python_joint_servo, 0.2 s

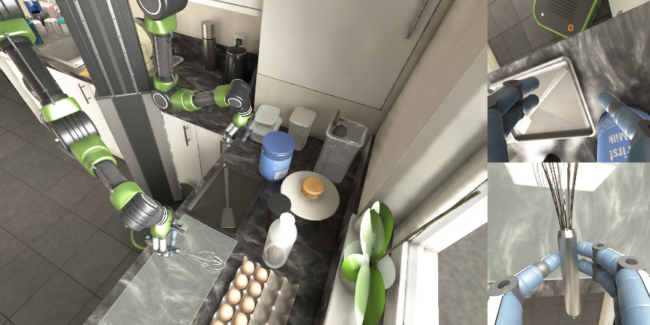R joints -28 35 54 26 -95 58, 606 85 78, 28 -2 -96, 80 -54 25, 16, tips 0 -17 145, 12 16 146, -12 16 146. L joints 46 -16 131 -23 -104 -127, 249 413 152, 4 -28 -96, -31 91 -28, 70, tips 0 44 146, 12 -42 147, -12 -43 147. Torso joints 816. Camera 985 186 873, -63 23 -75, 30 95 4
right.servo_j([-0.483, 0.602, 0.935, 0.448, -1.653, 1.020])
right.gripper.move(0.016)
right.move_thumb(0.000, -0.017, 0.145)
right.move_index(0.012, 0.016, 0.146)
right.move_middle(-0.012, 0.016, 0.146)
left.servo_j([0.811, -0.274, 2.280, -0.398, -1.822, -2.216])
left.gripper.move(0.070)
left.move_thumb(0.000, 0.044, 0.146)
left.move_index(0.012, -0.042, 0.147)
left.move_middle(-0.012, -0.043, 0.147)
torso.move(0.816)

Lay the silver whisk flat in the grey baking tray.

right.servo_j([-0.513, 0.581, 0.990, 0.461, -1.704, 0.981])
right.gripper.move(0.001)
right.move_thumb(0.000, -0.009, 0.142)
right.move_index(0.012, 0.009, 0.144)
right.move_middle(-0.012, 0.009, 0.144)
left.move_thumb(0.000, 0.045, 0.146)
left.move_index(0.012, -0.043, 0.147)
